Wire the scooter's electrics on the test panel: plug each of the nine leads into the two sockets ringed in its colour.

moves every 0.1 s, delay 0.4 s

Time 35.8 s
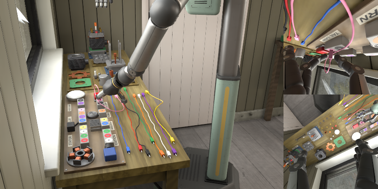C525 R454555658501600501476501403126t500425645i523574647m500574647r477574647e514468704 L453652574445566551437507423019t500519645i523403633m500482647r477404635e521541507

L518488467480513483500
L519496467478514482500
L519500467477514483500r500497498
L520502467476514485500
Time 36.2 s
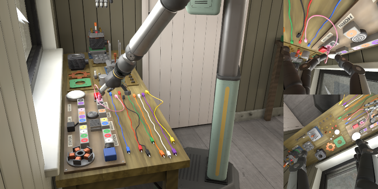C525 R454555658501600501476501403126t500425645i523574647m500574647r477574647e514468704 L461641562459579546430505428021t500520645i523398629m500482647r477400631e529526500

L521502468475515486500t500499500r500496496
L521503468475514487500r500498498
L521503466475513489500
L523504464476513491500
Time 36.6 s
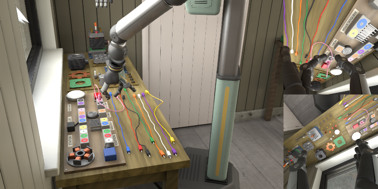C525 R454555658501600501476501403126t500425645i523574647m500574647r477574647e514468704 L469639547487597523418503443020t500520645i523398629m500482647r477400632e530522500

L526505459480511493500
L529505455485507495500
L532506450491504497500
L532507448
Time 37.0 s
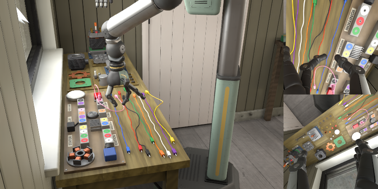C525 R454555658501600501476501403126t500425645i523574647m500574647r477574647e514468704 L478641531505599488408500460020t500519645i523398629m500482647r477397629e523526503

L531508450
L528510455
L524511461
L519510470
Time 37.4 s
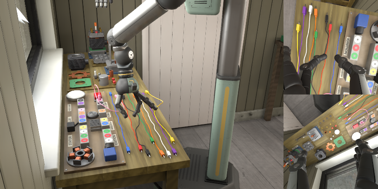C525 R454555658501600501476501403126t500425645i523574647m500574647r477574647e514468704 L491644510510595470405500470019t500519645i523398629m500482647r477397629e526526501

L514507477
L510505484
L506502492
hold
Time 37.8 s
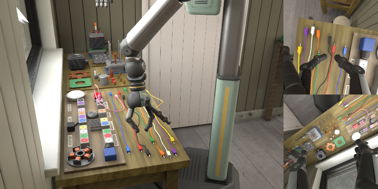C525 R454555658501600501476501403126t500425645i523574647m500574647r477574647e514468704 L502648492510595470405500469019t500519645i523398629m500482647r477397629e535519498

L502499501
hold
L501500501499500500500
L502505499494500499500
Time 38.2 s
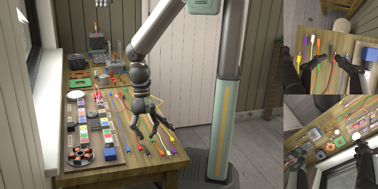C525 R454555658501600501476501403126t500425645i523574647m500574647r477574647e514468704 L505651485510595470405500469019t500519645i523398629m500482647r477397629e537518498

L503511497487500497500
L503517497482500495500
L503520497480500494500e465540517
L502521498481500495500e463541522
L500520499484500496500
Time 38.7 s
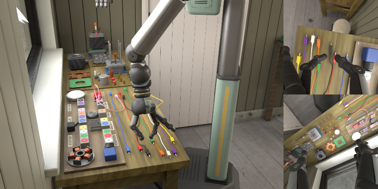C525 R454555658501600501476501403126t500425645i523574647m500574647r477574647e514468704 L505651485510594467405500470019t500519645i523398629m500482647r477397629e536519498

L502517500491500498500
L502513501
L502506500499500500500
hold
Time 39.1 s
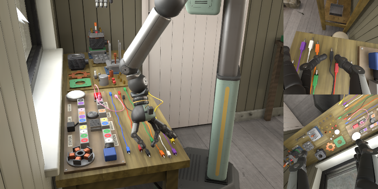C525 R454555658501600501476501403126t500425645i523574647m500574647r477574647e514468704 L506660483517581443405499470019t500519645i523398629m500482647r477397629e523534504

Lt500501500
Lr500502502
Lt500499500m500502500
L502503501t500496500m500505500r500501501
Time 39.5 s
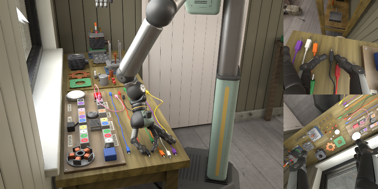C525 R454555659500600501476501403126t500425645i523574647m500574647r477574647e514468704 L506664482519575437405499470019t500519645i523398629m500482647r477396628e518542509

L502501501
Lm500505500
Lt500496500m500505500
Lt500496500
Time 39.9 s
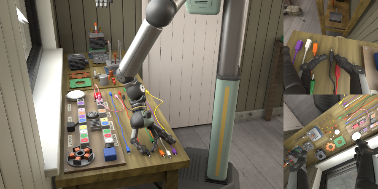C525 R454555658501600501476501403126t500425645i523574647m500574647r477574647e514468704 L506664482520575437405499470019t500519644i523398629m500482647r477396628e517542509

Lt500496500
Lt500499500
Lt500490496i500502502m500516493r500504504
L502500501t500481491i500505504m500529484r500506505
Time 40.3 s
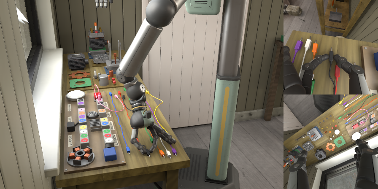C525 R454555658501600501476501403126t500425645i523574647m500574647r477574647e514468704 L506664482519575437405499470012t500517645i523398629m500487647r477396628e518542509

L501492501t500473486i500506505m500538474
L498480501501500502500i500506505r500506505
L493467505504500503500t500477488i500506505m500534478r500506505
L489459512508500503500t500483492i500507505m500527485r500506505
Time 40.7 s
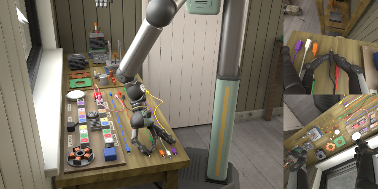C525 R454555658501600501476501403126t500425645i523574647m500574647r477574647e514468704 L506664482519575437405499470008t500516645i523398629m500490647r477396628e518542509

L486461524513500504500t500488495i500507505m500520490r500506505
L483468535517500505500t500485493i500507504m500524487r500507505
L482477542520500506500t500482492i500507504m500528484r500507504
L482484545521500506500t500480490i500507504m500531481r500505504
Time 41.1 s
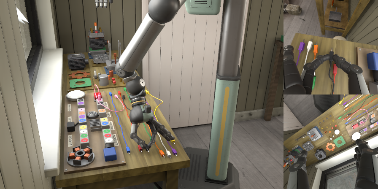C525 R454555658501600501476501403126t500425645i523574647m500574647r477574647e514468704 L504657483518577439405498470005t500513644i523404635m500491646r477402633e521535505

L481488545522500506500t500477488i500507504m500534478r500506503
L481490544523500507500t500475486i500507504m500537474r500506504
L480491542524497508500r500504502
L479493540524493508500i500503501r500504502
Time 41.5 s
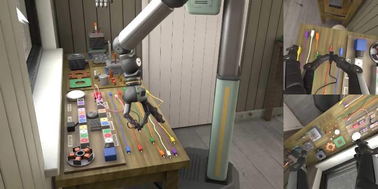C525 R454555658501600501476501403126t500425645i523574647m500574647r477574647e514468704 L497643497512590459405499470005t500514644i523413640m500491646r477410639e530523500

L479494539523491508500t500476487r500501500
L478496539523489509500i500501500r500502501
L477497538523488510500r500502501
L477498537521487511500
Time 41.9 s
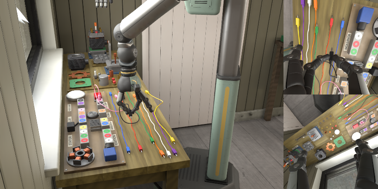C525 R454555658501600501476501403126t500425645i523574647m500574647r477574647e514468704 L488639517503600491405500467005t500513644i523420645m500491646r477416643e536518498

L476500537520486512500
L475501538519485512500
L475501538518485512500
L474501540516486513500
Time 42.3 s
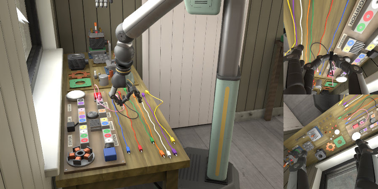C525 R454555658501600501476501403126t500425645i523574647m500574647r477574647e514468704 L478638534489597524412501453005t500513644i523422645m500491646r477419644e538516497

L475504539513487512500
L476508537511488511500
L481515529509491509500
L488522519506494506500e476527513
